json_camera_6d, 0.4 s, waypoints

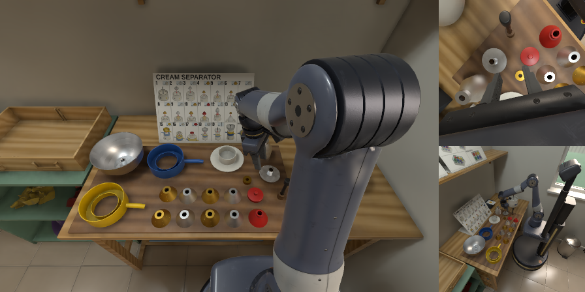R 138 50 677, 25 75 61, -46 65 -60, 41. Base. Head 0 48. Camera 680, 0 -67 -74
{"arm": {"position": [0.138, 0.050, 0.677], "rotation": [0.849, 0.132, -0.512, -0.464, 0.651, -0.601], "gripper": 0.041}, "base": [0.000, 0.000, 0.000], "head": [0.003, 0.837]}

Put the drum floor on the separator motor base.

{"arm": {"position": [0.194, 0.075, 0.752], "rotation": [0.908, -0.280, -0.313, -0.004, 0.740, -0.672], "gripper": 0.041}, "base": [0.000, 0.000, 0.000], "head": [0.004, 0.837]}
